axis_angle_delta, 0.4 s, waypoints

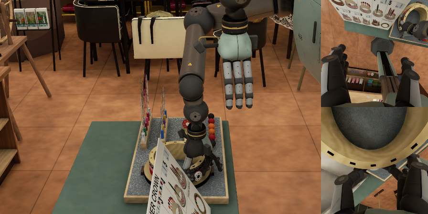R 451 -5 855, -2 0 -100, -82 -57 1, 28, tips 0 -24 144, 23 78 145, 0 21 145, -23 78 145. L 387 215 1258, 0 0 -100, 0 -100 0, 126, tips 0 76 145, 23 -74 147, 0 -74 147, -23 -74 147. Base. Camera 589 1218 1727, -2 -89 -45, -100 5 -5

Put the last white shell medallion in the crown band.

right position: 0.1 0.0 0.0; gripper: 3.0; thumb: 0.0 -0.1 0.0; index: 0.0 0.1 -0.1; middle: 0.0 0.0 0.0; ring: 0.0 0.1 -0.1
left position: 0.0 0.0 0.0; rotation: 0.88 0.47 0.01 0.1
base: 0.0 0.0 0.0
